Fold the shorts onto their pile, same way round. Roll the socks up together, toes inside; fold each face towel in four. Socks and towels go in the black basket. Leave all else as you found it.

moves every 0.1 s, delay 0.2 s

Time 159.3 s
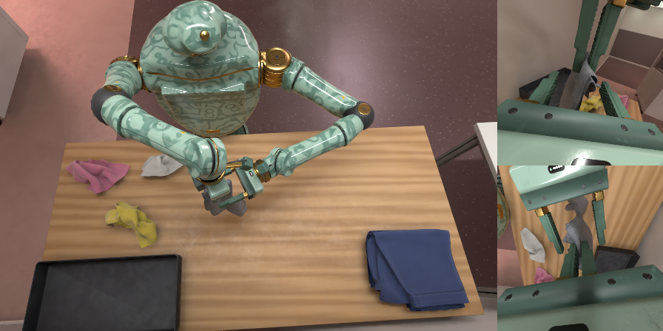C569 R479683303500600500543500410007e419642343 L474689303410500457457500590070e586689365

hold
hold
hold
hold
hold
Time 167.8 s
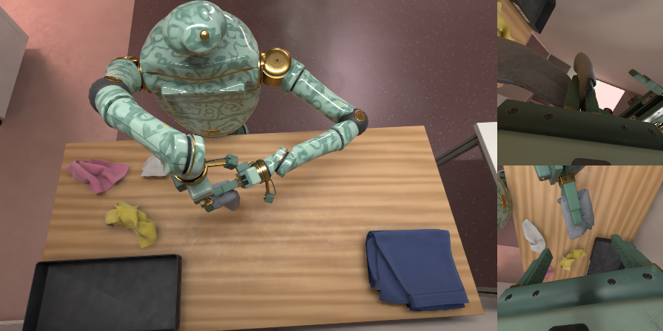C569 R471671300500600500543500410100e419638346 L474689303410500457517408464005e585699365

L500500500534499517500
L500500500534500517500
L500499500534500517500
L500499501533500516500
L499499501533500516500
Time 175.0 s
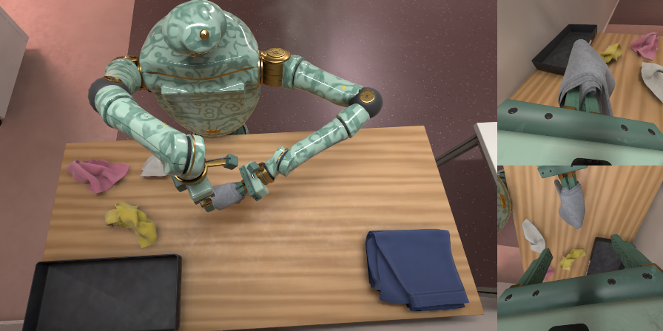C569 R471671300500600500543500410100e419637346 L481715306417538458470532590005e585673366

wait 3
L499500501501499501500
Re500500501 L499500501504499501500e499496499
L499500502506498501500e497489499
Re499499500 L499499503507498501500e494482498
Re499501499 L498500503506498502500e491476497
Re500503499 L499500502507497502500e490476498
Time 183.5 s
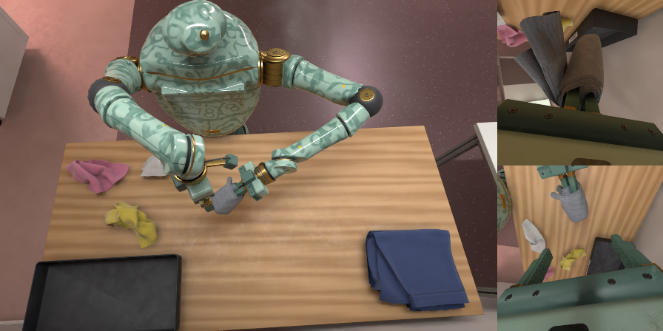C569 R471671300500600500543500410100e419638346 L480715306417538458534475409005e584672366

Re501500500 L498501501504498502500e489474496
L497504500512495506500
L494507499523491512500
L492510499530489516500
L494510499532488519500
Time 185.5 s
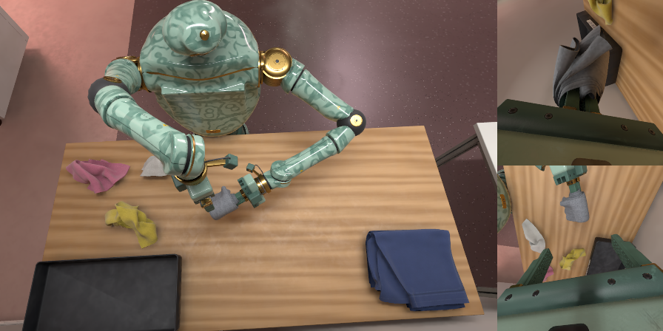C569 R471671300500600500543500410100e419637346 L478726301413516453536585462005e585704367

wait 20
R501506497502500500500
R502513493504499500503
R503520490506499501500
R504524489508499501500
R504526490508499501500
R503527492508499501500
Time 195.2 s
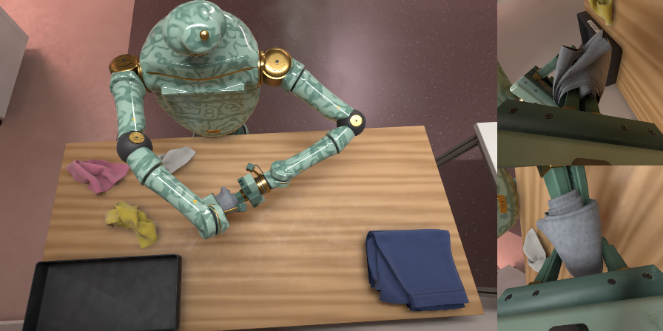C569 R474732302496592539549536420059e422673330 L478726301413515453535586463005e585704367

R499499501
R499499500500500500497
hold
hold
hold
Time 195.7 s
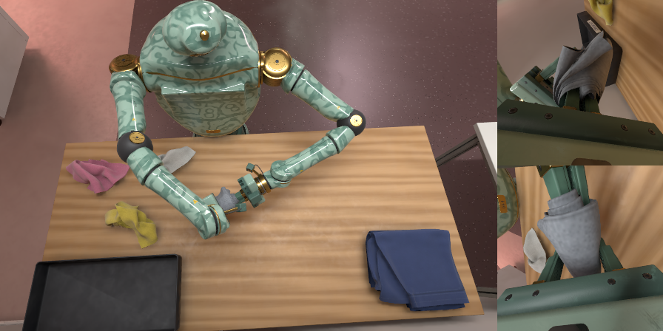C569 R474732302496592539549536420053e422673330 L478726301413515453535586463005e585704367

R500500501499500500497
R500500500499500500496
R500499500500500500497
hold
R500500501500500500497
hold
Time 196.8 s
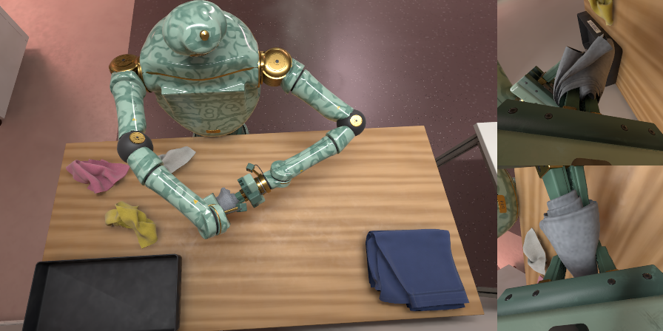C569 R474732302496592539549535420042e423673330 L478726301413515453535586463005e585704367

R500500500500500500508
R500499500500500500497
R500499500
hold
R500500501500500500508
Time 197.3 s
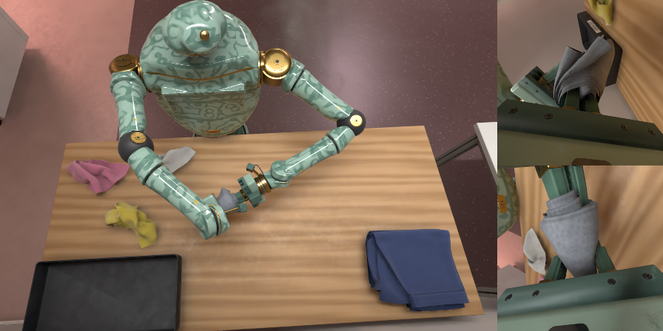C569 R474732302496592539549536420040e423673330 L478726301413515453535586463005e585704367

hold
R500499500
R500499500500500499497
R500499501500500500496
hold
R500499500499500500497
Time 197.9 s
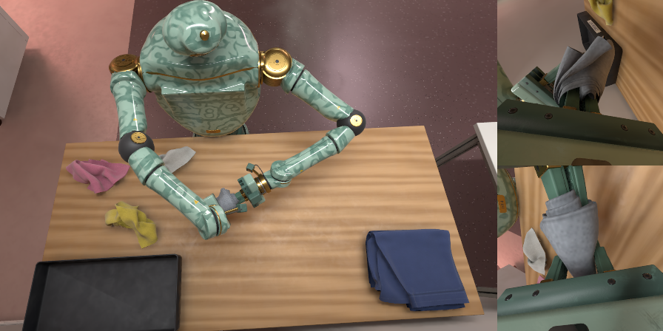C569 R474732302496592539549536420036e423673330 L478726301413515453535586463005e585704367

hold
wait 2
R500499501
hold
hold
R500499501500500500497
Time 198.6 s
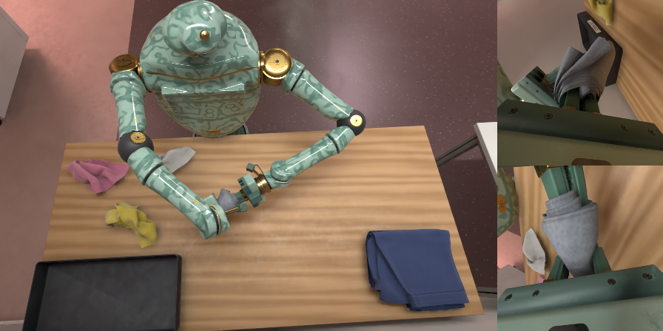C569 R474732302496592538549535420033e423673330 L478726302413515454535586462005e585704367

R500499501500500500496
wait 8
R500499500
hold
L500500500500499500510
L500500500500500500508
R500499500500500499497
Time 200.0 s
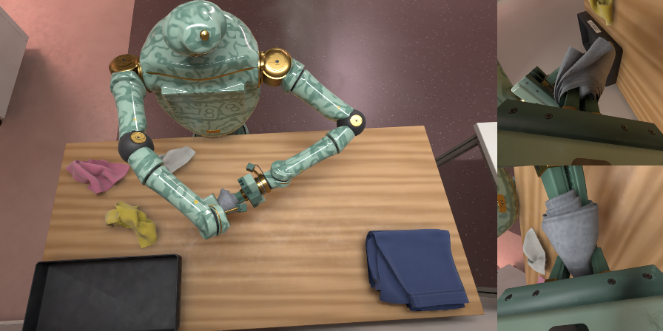C569 R474732302495592539549536420030e423673330 L478726302413515454535586462005e585704367

R500500500500500499496
hold
R500499501500500500497 L500499501
R500499501
hold
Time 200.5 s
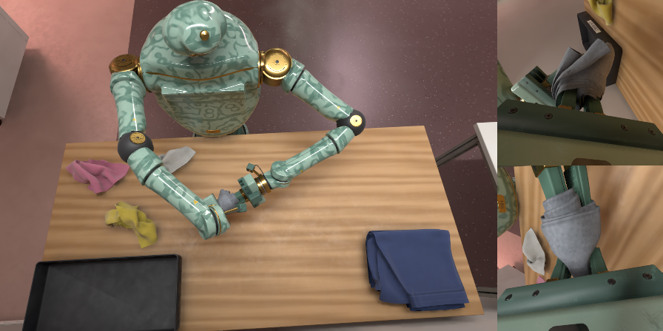C569 R474732302496592539549535421024e423673330 L478726301413515454535586462012e585705368

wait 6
L501499501
L503499503
R500499501500500500497 L505499504
R500499501500500500496 L507498504
L508498504
R499500500500501500497 L508498505
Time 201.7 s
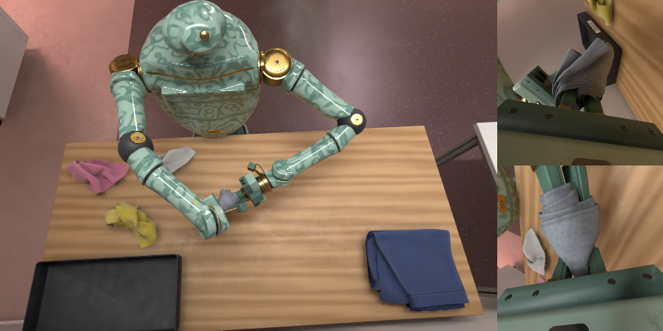C569 R474732302496592539549535421022e423673330 L479726302413515454535586462013e586705369

L507498505
R500500500500500500497 L506498505
R500499501 L506499503
R500499501499500500497 L505499502
hold
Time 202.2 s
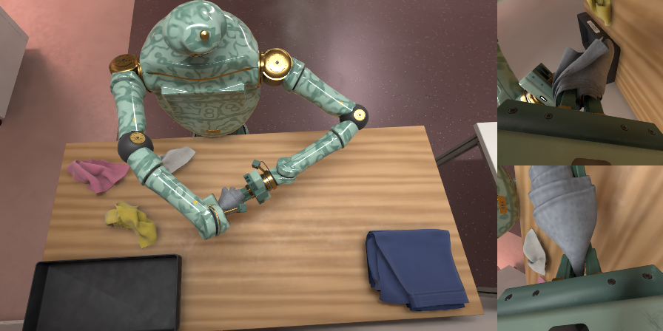C569 R474732302496592539549536420015e423673330 L483725304413515454535586462013e589705373

R499499500500500500497
hold
R500500501500500500497
hold
hold
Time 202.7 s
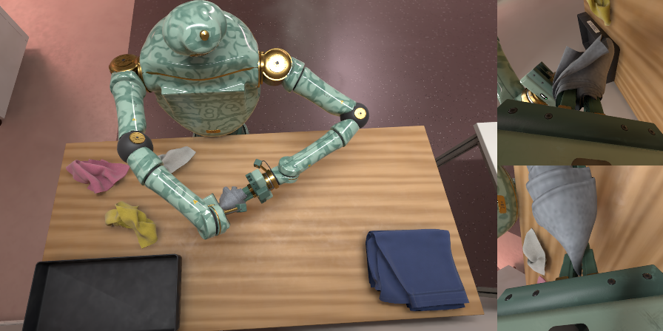C569 R474732302496592539549535420008e423673330 L484725305413515454535586462013e589705375

R500499500500500500507 L500499501
hold
hold
R499500501
R499500501500500500524
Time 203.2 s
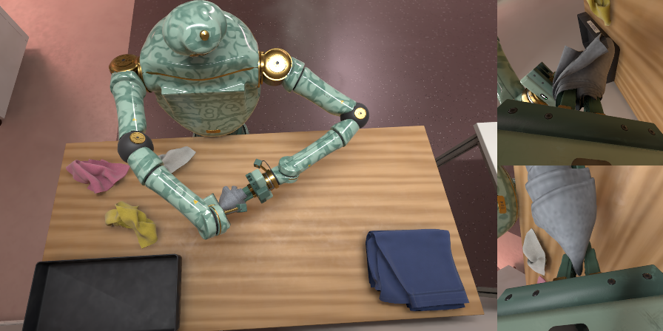C569 R474732302496592538549535420013e423673330 L484725305413515454535586462013e589705375

hold
hold
hold
R500499501500500500524
hold
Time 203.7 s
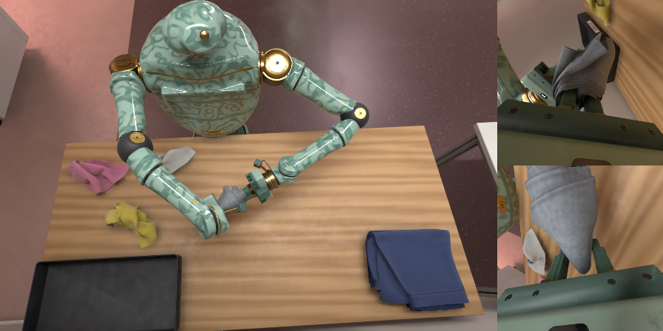C569 R474732302496592539549535420037e422673330 L484725305413515454535586462013e589705375

hold
hold
R501499501500500500524
R501499502
R502498504500500500515
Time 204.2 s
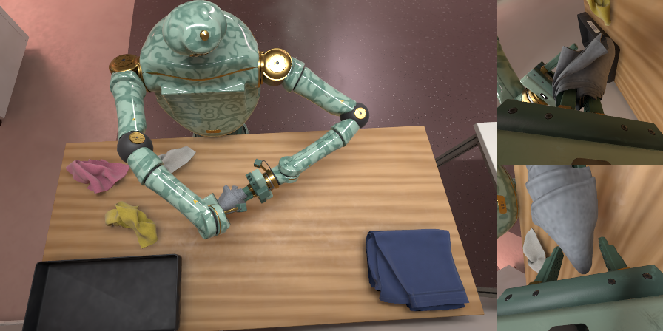C569 R474732302496592539549535420076e423673330 L484725305413515454535586462013e589705375

R503498505
R505498506
R508497506
R510497506
R510498506
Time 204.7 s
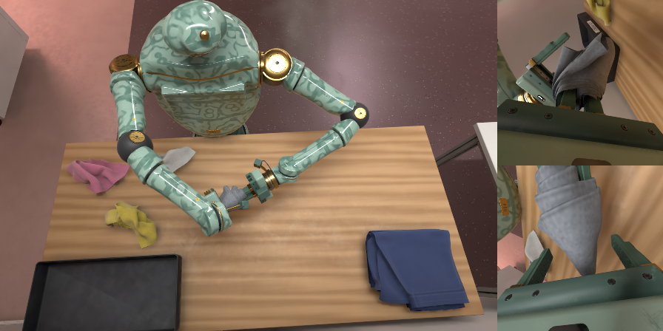C569 R476732304496592539549535420100e423673330 L484725305413515454535586462013e589705375

R508499505
R504499502
hold
hold
hold
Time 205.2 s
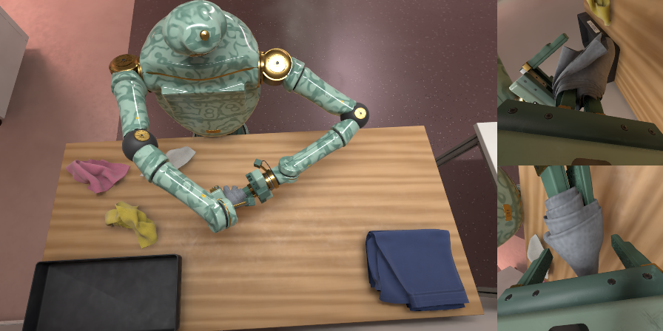C569 R480731306496592539549536420100e426673331 L484725305413515454535586462013e589705375

R495500498500500500492
R490501496500500500484
R488502495
R488502495500500500492
R490501495
R492500496500500500490
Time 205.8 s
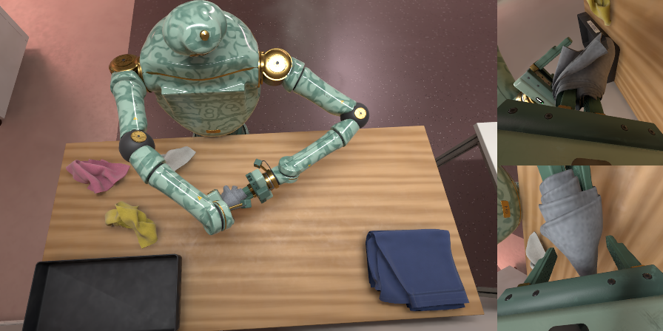C569 R477732305496592539549536420084e423673330 L484725305413515454535586462013e589705375

R495500497
R498501498500500500485
hold
R500500500
hold
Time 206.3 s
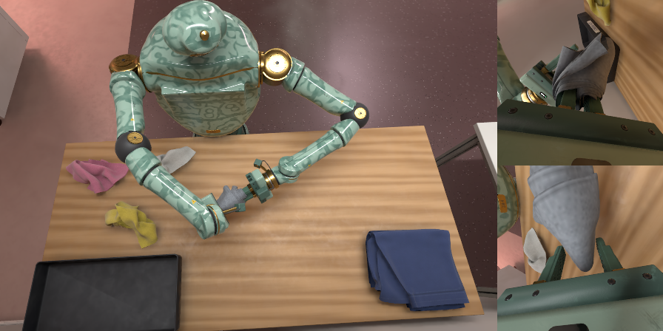C569 R473732302496592539549536420051e422673329 L484725305413515454535586462013e589705375

R499499500500500500485
R500500500
hold
hold
R500499500
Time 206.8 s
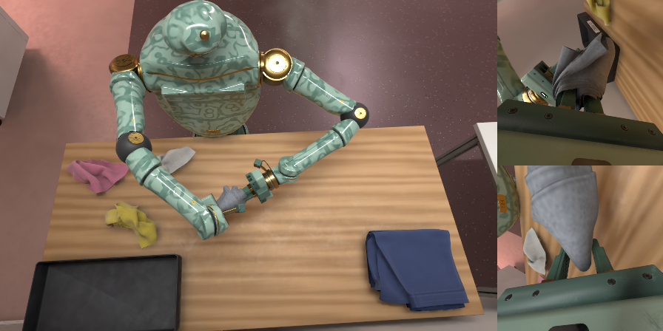C569 R473732302496592539549536420036e422673329 L484725305413515454535586462013e589705375

hold
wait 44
R500500501499500500490
R500500500499500500490
R500499500500500500490
hold
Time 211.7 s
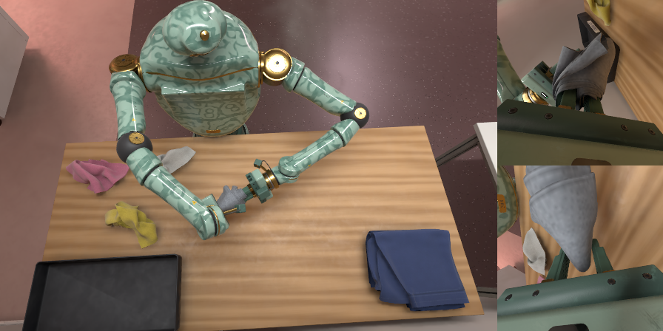C569 R473733302496592538549535420026e422673329 L484725305413515454535586462013e589705375

R500500501500499500504
hold
R499499501500500500500
hold
R500499500500500500490
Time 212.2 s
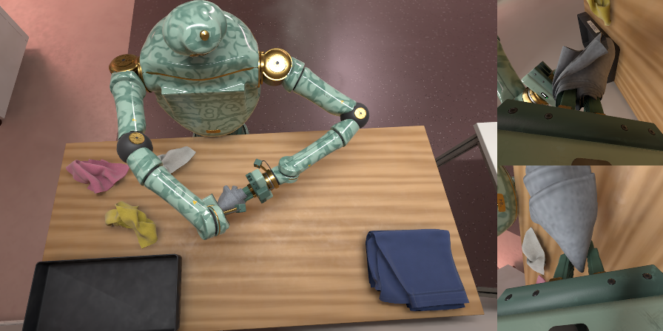C569 R473733302496592538549535420020e422673330 L484725305413515454535586462013e589705375

R501500500500500500490
R501500501500500500490
R500499501500500500497
hold
hold
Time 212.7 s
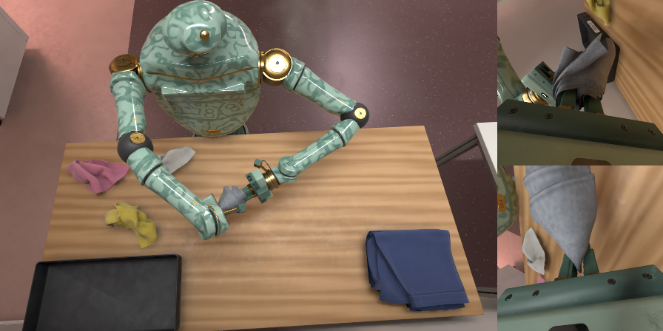C569 R473733302496592539549535420010e422673330 L484725305413515454535586462013e589705375

R502499501
R505499503
R508498505
R509498506
R507498504
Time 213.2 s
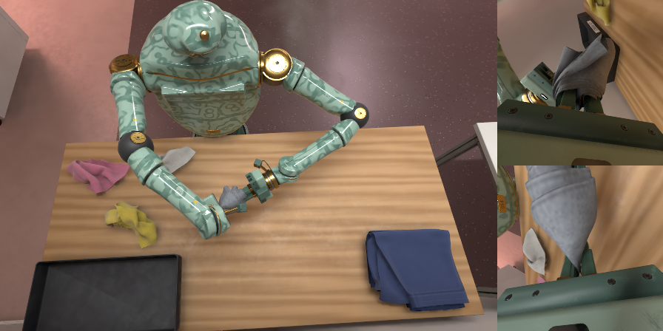C569 R474732302496592539549535420006e423673330 L484725305413515454535586462013e589705375

R503499502
hold
hold
hold
R500500501500500500521
hold
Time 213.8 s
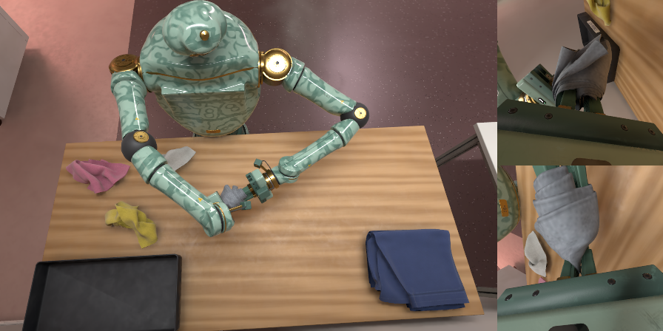C569 R477732304496592539549535420006e425673330 L484725305413515454535586462013e589705375

hold
hold
hold
hold
hold
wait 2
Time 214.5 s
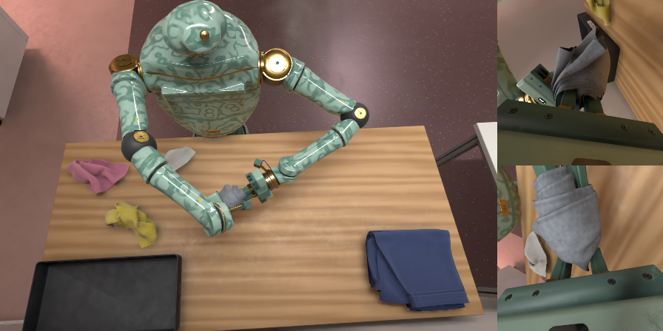C569 R477732304496592539549536420027e425673330 L484725305413515454535586462013e589705375

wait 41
R500499500500500500520
hold
hold
hold
R499499501500500500520
hold
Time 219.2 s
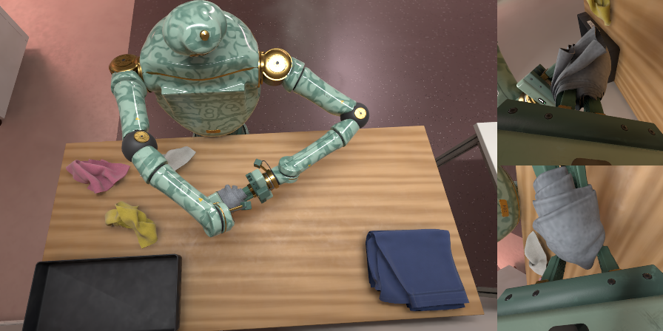C569 R477732304496592539549536420047e425673330 L484725305413515454535586462013e589705375

R500499501
hold
R501499502500500500521
R503499503
R505498504
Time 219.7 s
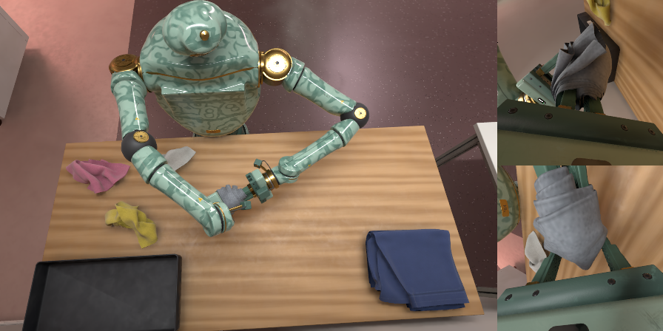C569 R477732304496592539549536420067e425673330 L484725305413515454535586462013e589705375

R508498506
R508498506500500500490
R507498504500500500490
R504498502
R501499501500500500503
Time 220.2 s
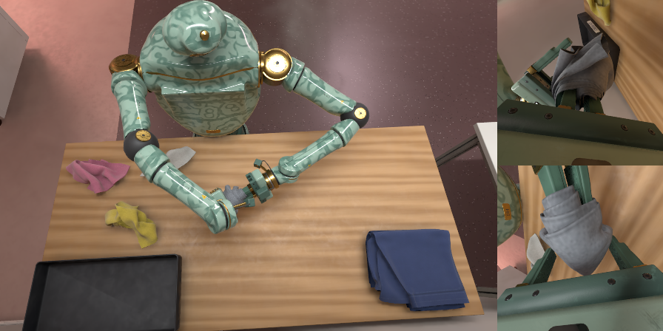C569 R480731306496592539549536421085e427673331 L484725305413515454535586462013e589705375

R500500501
R500500501500500500490
R500500500500500500490
R500499500499500500490
hold
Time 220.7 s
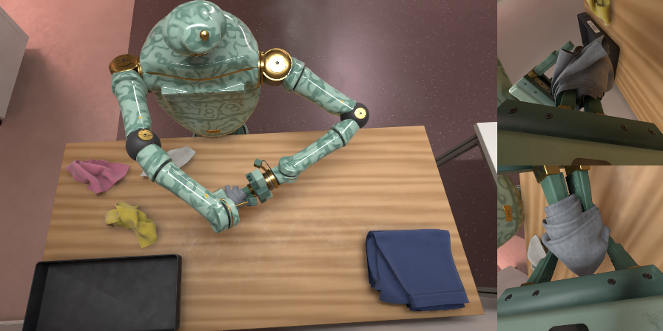C569 R481731306496592539549536420078e428673331 L484725305413515454535586462013e589705375

hold
hold
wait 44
R500500500500500499490
R500500500500500499490
R500500500501500500490
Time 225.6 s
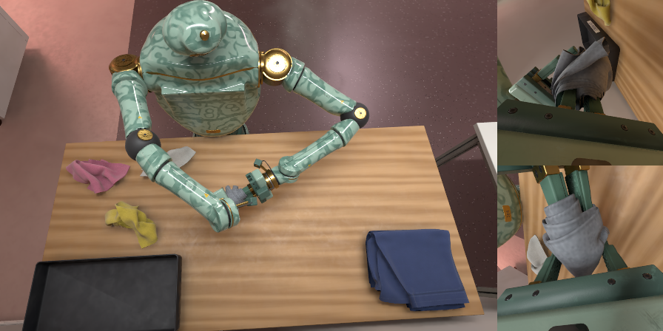C569 R481731306496592538549535420061e428673331 L484725305413515454535586462013e589705375

hold
R501499501500500500497
hold
hold
hold
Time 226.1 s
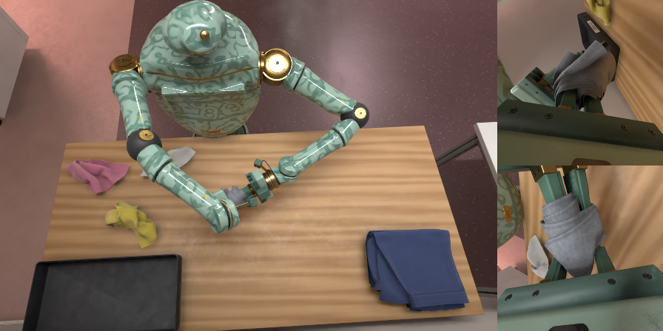C569 R481731306496592539549536420039e428673331 L485725305413515453535586462013e589705375

hold
R500499501500500500490
R500499501500500500490
R500499500500500500490 L498500501500500500500
R500500500500500500490
R501500501500500500490
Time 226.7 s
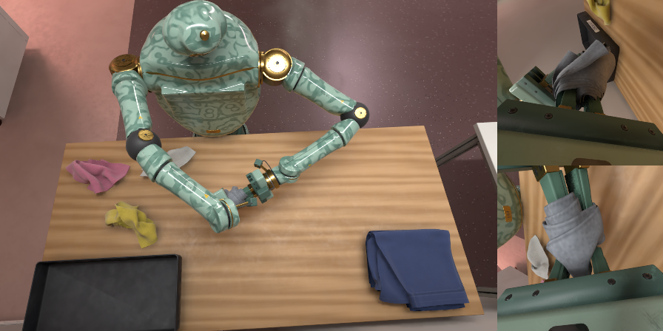C569 R481731306496592539549536420030e428673331 L485725305413515453535586463012e589705375

R501499501500500500490
R502499502500500499492
R502499501500500499492
R502499502500500500493
R502499502500500500493
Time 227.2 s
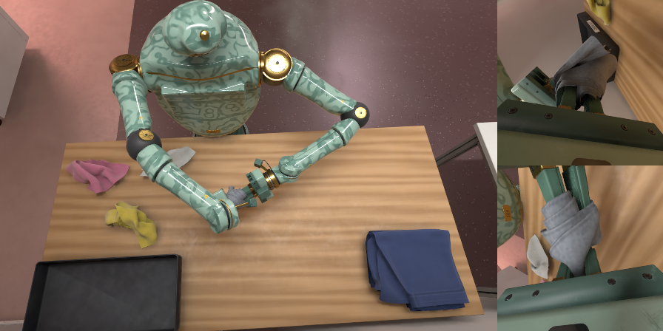C569 R481731306496592539549536420014e428673331 L485725305413515453535586462013e590705375

R502499502500500500493
hold
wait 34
L499500500
L500499501
L501499502
